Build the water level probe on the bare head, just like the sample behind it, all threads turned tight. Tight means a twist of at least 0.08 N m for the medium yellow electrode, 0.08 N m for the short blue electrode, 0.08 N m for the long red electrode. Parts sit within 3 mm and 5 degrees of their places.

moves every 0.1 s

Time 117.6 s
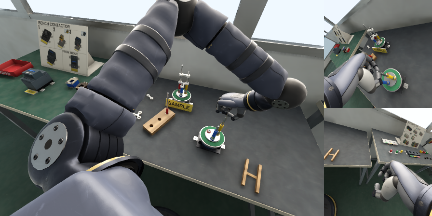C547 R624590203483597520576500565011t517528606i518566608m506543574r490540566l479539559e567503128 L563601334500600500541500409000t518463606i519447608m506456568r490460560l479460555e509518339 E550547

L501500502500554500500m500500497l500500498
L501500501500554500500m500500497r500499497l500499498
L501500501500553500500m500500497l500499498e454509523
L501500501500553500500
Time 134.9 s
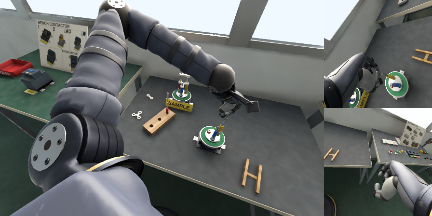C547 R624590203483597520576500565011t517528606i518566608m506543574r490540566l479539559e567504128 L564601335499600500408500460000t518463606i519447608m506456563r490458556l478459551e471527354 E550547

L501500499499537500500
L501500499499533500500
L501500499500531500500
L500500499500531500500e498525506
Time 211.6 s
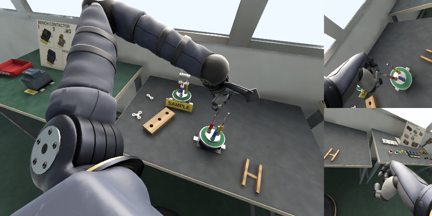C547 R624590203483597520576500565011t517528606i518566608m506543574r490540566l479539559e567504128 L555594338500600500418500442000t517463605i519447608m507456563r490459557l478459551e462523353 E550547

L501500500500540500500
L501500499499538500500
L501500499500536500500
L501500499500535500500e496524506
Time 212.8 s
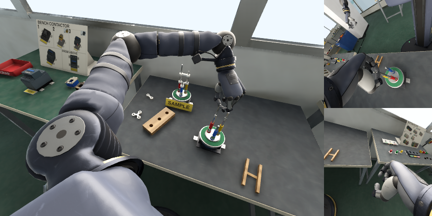C547 R624590203483597520576500565011t517528606i518566608m506543574r490540566l479539559e567503128 L556593337501600500478500598000t518462605i519447608m507455563r490458556l478459551e476547358 E550547

L499500499501554501500e549492491
Re501498500 L498500499501554501500
L498500499501554500500e540491488
L498501500501554500500e536477485
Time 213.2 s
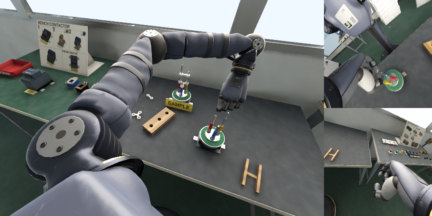C547 R624590203484597520576500565011t517528606i518566608m506543574r490540566l479539559e567503128 L555594336501600500557500582000t518462605i519447608m507455563r490457555l478458551e495544353 E550547

L498500500501551500500e529465483
L499500501501532501500
L499500501500512501500e506491495
L499500501500502500500
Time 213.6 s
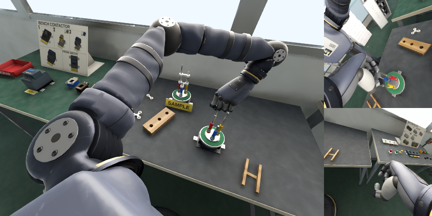C547 R624590203483597520576500565011t517528606i518566608m506543574r490540566l479539559e567504128 L555594337500600500590501545000t518462605i519447608m507455563r490457555l478458551e503534349 E550547

hold
L500500501t502488493i503513491
L500500501500493500500t501495498i501505497
L500500501500484499500t500501500i500499500
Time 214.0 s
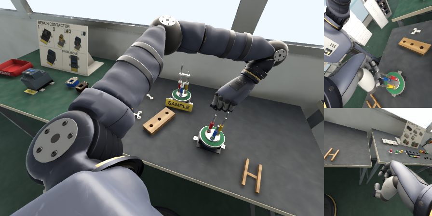C547 R624590203483597520576500565011t517528606i518566608m506543574r490540566l479539559e567503128 L555594337499600500588501548000t517463606i519447608m507455563r490457555l478458551e503534349 E550547

L501500501500469499500t500502500i500498500e486502507
L501500501500455500500t500504500i500497500
L501500501500449500500t501505501i500496500e468502512
L500500501500448500500t500505501i499492499m500501505r500501502l500501501
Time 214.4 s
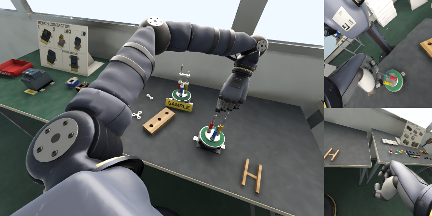C547 R624590203483597520576500565011t517528606i518566608m506543574r490540566l479539559e567504128 L556594337500600500545500590002t518466606i519443608m507455563r490457555l478458551e494536352 E550547

L500499501500448499500t500502500i499494499m500501506r500502506l501503503e456496510
L500500501500448499500i499497500m500500506r500501504l501502506
L500499501500447499500m500500506r500501507l501501504e452495505
L500499501499447499500m500501505l500500502
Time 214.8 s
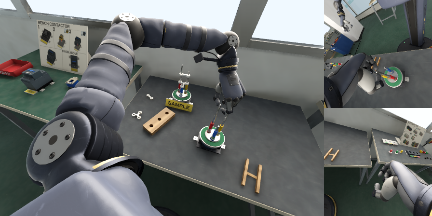C547 R624590203483597520576500565011t517528606i518566608m506543574r490540566l479539559e567504128 L556594337499600501467499594007t518468606i518438608m507455570r490459561l478460556e475534356 E550547

L499499501499449499500m500501504r500501505l500500502e456491498
L499500501500450499500r500500502
L500499500500456499500e473481492
L500499500500463499500l501500502
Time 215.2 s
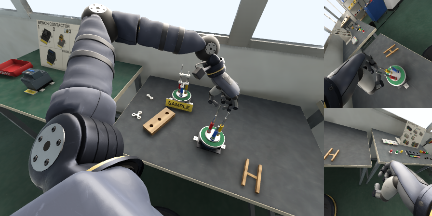C547 R624590203483597520576500565011t517528606i518566608m506543574r490540566l479539559e567504128 L556594338499600500412499547006t518468606i518438608m507456574r490460566l478460557e459528354 E550547

L500499500500466499500
L499499500500468499500
L499500500500470500500e502475490
L499500499500472501500e503488496
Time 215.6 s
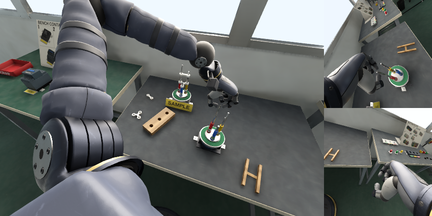C547 R624590203483597520576500565011t517528606i518566608m506543574r490540566l479539559e567503128 L555594338500600500400500500006t518468606i518438608m507456574r490460566l479460559e457517350 E550547

L499500500500471501500l500501501e503502502
L499500501500466500500e506512506
L499500501500462499500e511518509
L500500501500458499500e523515508
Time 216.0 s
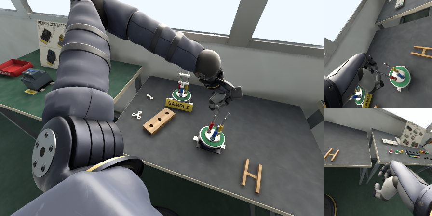C547 R624590203483597520576500565011t517528606i518566608m506543574r490540566l479539559e567504128 L555594338499600500409499459006t518468606i518438608m507456574r490460566l478461560e460521352 E550547

L500500500500452500500
L500500498500449501500
L500500498500448501500
L499500498500448501500
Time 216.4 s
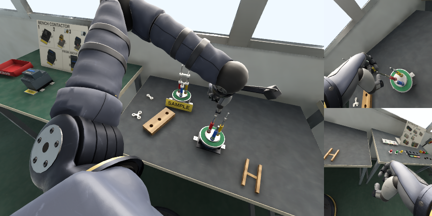C547 R624590203483597520576500565011t517528606i518566608m506543574r490540566l479539559e567503128 L554594338501600499469500405006t518468606i518438608m507456574r490460566l478461560e479520351 E550547

L498501498500448501500e550493486
L499501498500447501500e546491482
L500500498500447501500
L500500498499448501500e532503488
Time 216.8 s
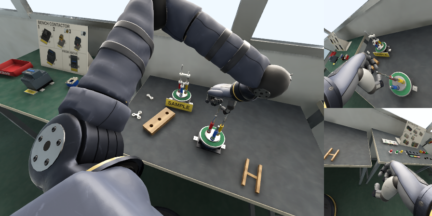C547 R624590203483597519576500565011t517528606i518566608m506543574r490540566l479539559e567503128 L554594338501600501547500412006t518468606i518438608m507456574r490460566l478461560e498517345 E550547

L500500498499448501500e527497486
L500500499500458501500
L501499499500479500500
hold
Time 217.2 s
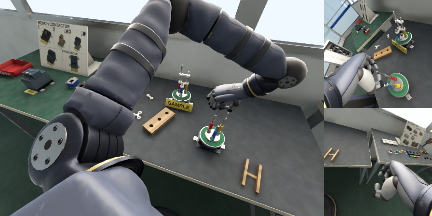C547 R624590203483597519576500565011t517528606i518566608m506543574r490540566l479539559e567503128 L554594337500600501588500453006t518468606i518438608m507456574r490460566l478461560e505518341 E550547

hold
hold
Lt500496501i501505500
hold
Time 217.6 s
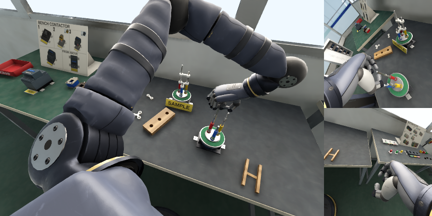C547 R624590203483597520576500565011t517528606i518566608m506543574r490540566l479539559e567504128 L554594337500600500588500453005t518468606i518439608m507456574r490460566l478461560e506518341 E550547

Lt500496500i500505500
Li500505500
Lt500498500i500505500
Li501505500
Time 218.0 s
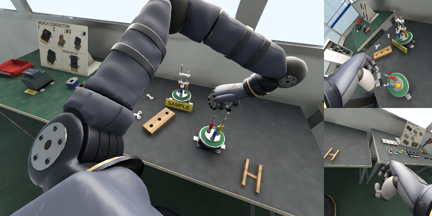C547 R624590203483597520576500565011t517528606i518566608m506543574r490540566l479539559e567504128 L554594337500600500588500452000t518464606i519445608m507456574r490460566l478461560e506518341 E550547

Lt500500499i500502498
Lt501494495i502508494m500500498r500500498l501499498
Lt502487491i503513490m500500497r500500497
L500500500t502485491i503514490m500500497l501500497
L500500500500510500500i503515490m500500497r500500497l501500497e498495498
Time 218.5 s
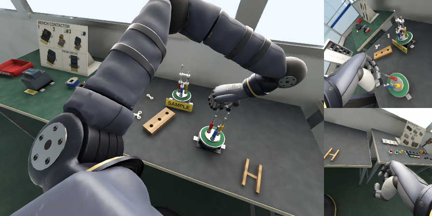C547 R624590203483597520576500565011t517528606i518566608m506543574r490540566l479539559e567504128 L554594337500600500588500452000t518463605i519446607m507456571r490460563l479461558e506518341 E550547

L500500501500531500500t502485491m500500497r500500497
L500500502500547500500m500500497l500500498
L500500502500552500500m500500497r500500497l500500498e474490508
L500500502500553500500
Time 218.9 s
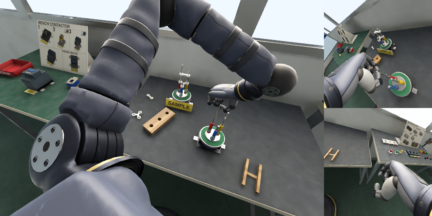C547 R624590203483597520576500565011t517528606i518566608m506543574r490540566l479539559e567504128 L554594338500600500544500410000t518463605i519446608m507456567r490460560l479461555e498514343 E550547

L501500502500553500500m500500497r500499497l500499498
L501500502500552500500e455502513
L501500501499552500500e449514517
L501500501500553500500m500499498r500499498l500499498
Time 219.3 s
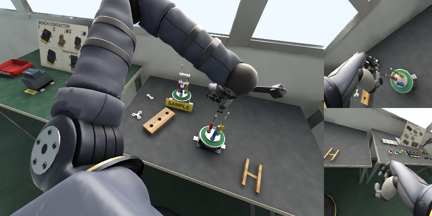C547 R624590203483597520576500565011t517528606i518566608m506543574r490540566l479539559e567504128 L554594338499600500465500406000t518463605i519446608m507456565r490459558l478460553e479516350 E550547

L502500501500553499500
L501500500500550500500
L501500500500544500500t501485491r500498499
L501500500499540500500
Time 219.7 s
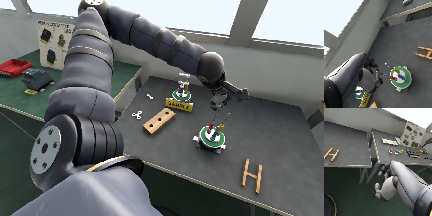C547 R624590203483597520576500565011t517528606i518566608m506543574r490540566l479539559e567504128 L555594338500600501410500456000t519463605i519447608m507455563r490458556l478459551e459526353 E550547

L501500500499538500500e484508500
L501500500500536500500e491513502
L501500500500534500500e495525506
L501500499500535500500e502530507
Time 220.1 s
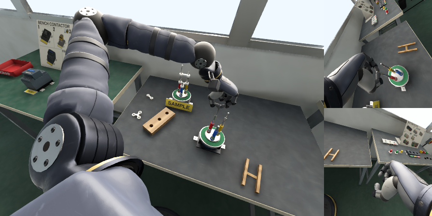C547 R624590203483597520576500565011t517528606i518566608m506543574r490540566l479539559e567504128 L555594338500600500400500510000t519463606i519447608m507455563r490457555l478459551e454533355 E550547

L501500499500538500500e510530507
L501500499500540500500e516530507
L500500499500545500500
L500500499500550500500
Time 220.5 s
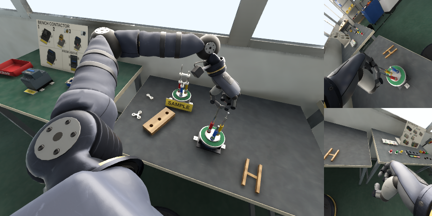C547 R624590203484597520576500565011t517528606i518566608m506543574r490540566l479539559e567503128 L556594338500600500425500566000t519462606i519446608m507455563r490457555l478459551e461544358 E550547

L500500498500553500500
L500500498500554500500
L499501499501553501500e551501496
Re501499500 L499501499501553501500e548493492
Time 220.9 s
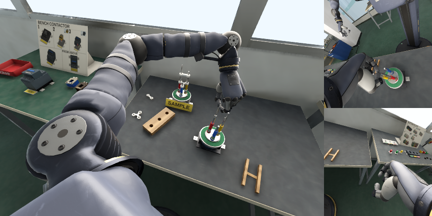C547 R624591203484597520576500565011t517528606i518566608m506543574r490540566l479539559e567503128 L556595337501600500496500600000t519462606i519446608m507455563r490457555l478459551e481548357 E550547

L499501499501553500500
L498500499501553500500e541492488
L498501499501553501500e535480486
L498500500501551501500e529468484
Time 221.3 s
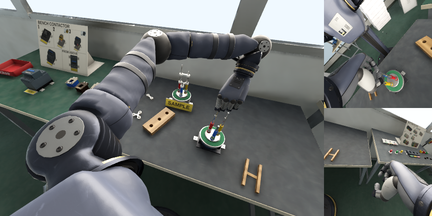C547 R624590203483597519576500565011t517528606i518566608m506543574r490540566l479539559e567503128 L555594336500600499570500572000t520462606i519446608m507455563r490457555l478459551e498543352 E550547

L498500501501533500500e517475489
Lt498486491i504516488l500499500
L499500501501502500500
hold
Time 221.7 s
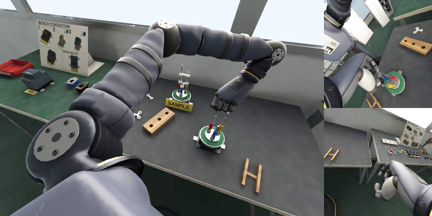C547 R624590203483597520576500565011t517528606i518566608m506543574r490540566l479539559e567504128 L555594336500600500588500548000t521462606i519446608m507455563r490457555l478458551e503536349 E550547

L499500501500499500500t498488493i503513491
L499500501500492500500t499495498i501505497
L500500501500484500500t500501500i500499500
L500501502501471499500t500502500i500498500e486500506
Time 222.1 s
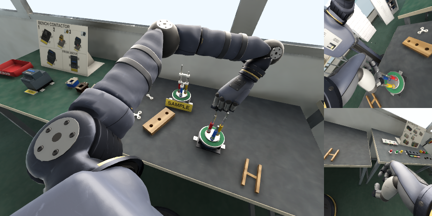C547 R624590203483597520576500565011t517528606i518566608m506543574r490540566l479539559e567504128 L555594336499600500581501558000t521463606i519446608m507455563r490457555l478458551e501537350 E550547

L500501501501457499500t500504500i499497500
L500500501500451500500t500505501i499496500e469501511
L501499501499451500500t499510501i499489499m500501505r500501502l501502503
L501499501500450499500t498507501m500501506r500502506l500501503e459499510
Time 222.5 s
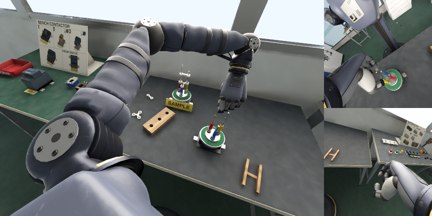C547 R624590203483597520576500565011t517528606i518566608m506543574r490540566l479539559e567504128 L556594337499600500526500597006t520469607i518440608m507456564r490457556l478458551e489537354 E550547

L501499501500450499500t497504500m500500506r500502504l500501504
L500499501499450499500m499500506r500502507l501502504e454496505
L500499502500450499500m499500505l501502504
L500499502500450499500r500501505l501501504
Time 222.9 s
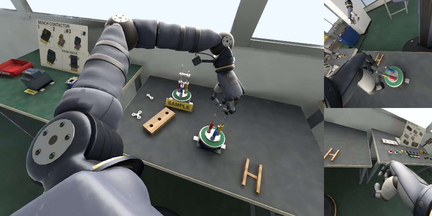C547 R624590203483597520576500565011t517528606i518566608m506543574r490540566l479539559e567504128 L556594338499600501452499588013t518473607i518433607m506456572r490460564l479461557e470535356 E550547

L499499501500451499500m500500502l500500502e461489496
L499499500500455499500l500500502
L500499500500460498500
L500499500500464499500e487478492
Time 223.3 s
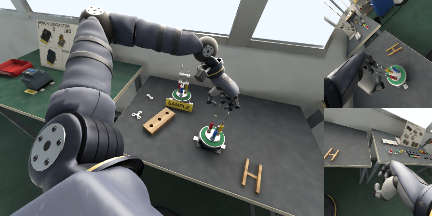C547 R624590203483597520576500565011t517528606i518566608m506543574r490540566l479539559e567504128 L556594338500600500407499537013t518473607i518433607m506456574r490460566l479461560e457530355 E550547

L500499500500467499500
L499500499500469500500e498487495
L499500499500469500500e499504501
L499500501500465500500e502513505
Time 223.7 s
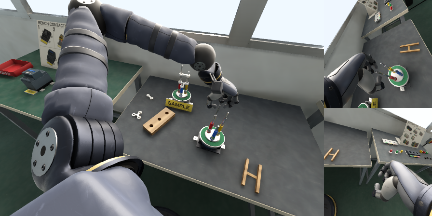C547 R624590203483597520576500565011t517528606i518566608m506543574r490540566l479539559e567504128 L555594338500600500401500489013t517473607i518433607m506456574r490460566l479461560e455525353 E550547

L499500502500462500500e509517507
L499499501500460500500e519511506
L500499500500455500500
L500501499500460499500
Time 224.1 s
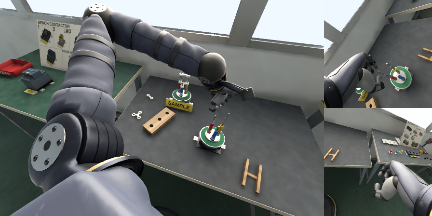C547 R624590203484597519576500565011t517528606i518566608m506543574r490540566l479539559e567503128 L555594338500600499426500433013t517473607i518433607m506456574r490460566l479461560e464529355 E550547

L500503499499477497500
L499505500497490495500
L498509501495492492500
L498512501494490489500
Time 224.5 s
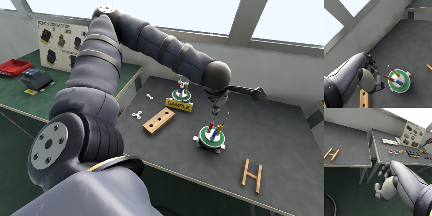C547 R624590203483597520576500565011t517528606i518566608m506543574r490540566l479539559e567504128 L555596338509600496445501417013t517473607i518433607m506456574r490460566l479461560e466530355 E550547

L499512500494489488500
L500512499494489487500
L499513499493489487500
L498515500493490488500e492514501
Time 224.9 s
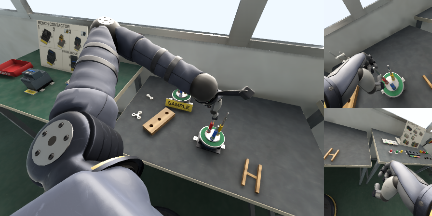C547 R624590203483597520576500565011t517528606i518566608m506543574r490540566l479539559e567504128 L555602338529595489460502408013t517473607i518433607m506456574r490460566l479461560e461538357 E550547

L499519500495492491500
L500525500497494494500
L500532500498497496500
L500535500
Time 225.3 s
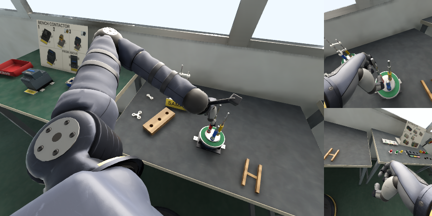C547 R624590203483597520576500565011t517528606i518566608m506543574r490540566l479539559e567504128 L555613338540591487469500405013t517473607i518433607m506456574r490460566l479461560e461545358 E550547

L500535501e511515501
L499532500e510513501
L499527500e507514501
L500519500e505510500
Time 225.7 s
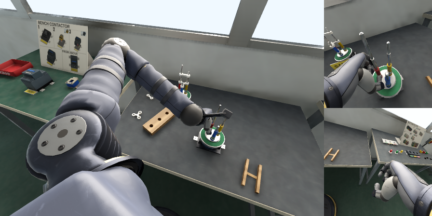C547 R624590203483597520576500565011t517528606i518566608m506543574r490540566l479539559e567504128 L555626338540591486469500405013t517473607i518433607m506456574r490460566l479461560e465552358 E550547

L500510500
L500505500
hold
hold
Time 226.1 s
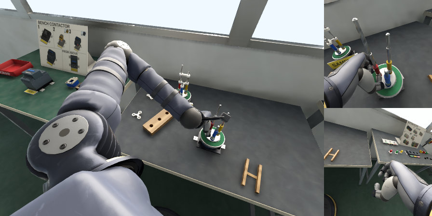C547 R624590203483597520576500565011t517528606i518566608m506543574r490540566l479539559e567504128 L555630338540591487469500405013t517473607i518433607m506456574r490460566l479461560e466553358 E550547

hold
Lt500495500i500504501
hold
Li500505500
Lt500502500i501506500
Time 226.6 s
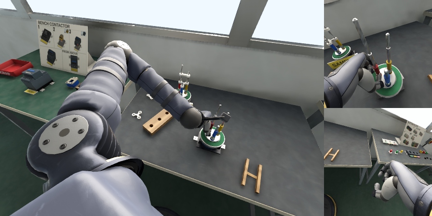C547 R624590203483597520576500565011t517528606i518566608m506543574r490540566l479539559e567504128 L555630338540591487469500405008t517469607i518437608m506456574r490460566l479461560e466553358 E550547

hold
Li501505500
Li501506500
Li500503500
Lt501494498i501505497m500500499r500500499l500500499
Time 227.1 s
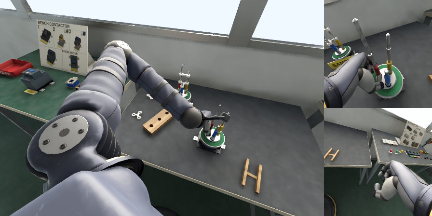C547 R624590203483597520576500565011t517528606i518566608m506543574r490540566l479539559e567504128 L556630338540591487469500405007t517472607i519443609m506456574r490460566l479461560e466553358 E550547

Lt501487494i502510492m500500497r500500497l501500497
Lt502482491i503515489
Lt501485492m500500497r500500497l501499497
L500500500500503500500t501483491i503518488m500500497r500500497l501500497
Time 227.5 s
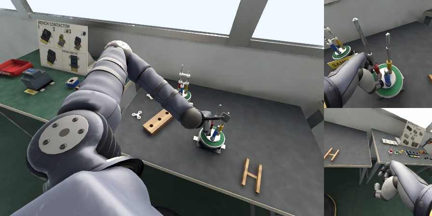C547 R624590203483597520576500565011t517528606i518566608m506543574r490540566l479539559e567504128 L555630338540591487469500405004t518468607i519442609m506456571r491460563l479461557e466553358 E550547

L500500500500510500500m500500497l500500498
L500500501500516500500m500500497r500500497l500500498
L500501501500517500500
L500501501500517500500i504518488m500500497r500500497l500499498e484500498
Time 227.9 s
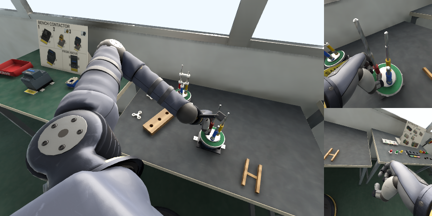C547 R624590203483597520576500565011t517528606i518566608m506543574r490540566l479539559e567504128 L555630338538591480453500412004t519468607i518442609m506456568r491460560l479461554e460552358 E550547

L501501500500518500500
L501501500500518500500m500500497r499499498l500499498
L501501500500518500500t499485491i503517490m500499497e490498499
L501501500500518501500t499484490i504517489l500499499
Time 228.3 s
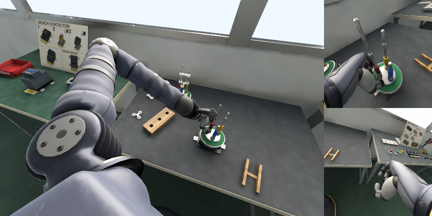C547 R624590203484597520576500565011t517528606i518566608m506543574r490540566l479539559e567504128 L556630338530591470429500430005t520469608i518442609m506456564r490460557l479459552e455551357 E550547

L501501499500518501500i504518489r500499499l500499499e497495500
L501501499500518500500t498483489i503518488
L500501498499518500500i504518489r500498499e507489500
Re499501500 L501501497499516500500
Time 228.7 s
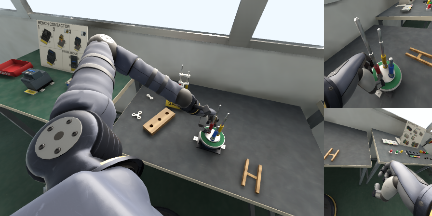C547 R624590203483597519576500565011t517528606i518566608m506543574r490540566l479539559e567503128 L555629338521591463413500451005t521469608i518442608m506455563r490459556l478458551e455547357 E550547

L501501496500512500500e514481501
L500501497500509501500e515484500
L500501496500508501500e513486500
L500501495500508501500e515486499
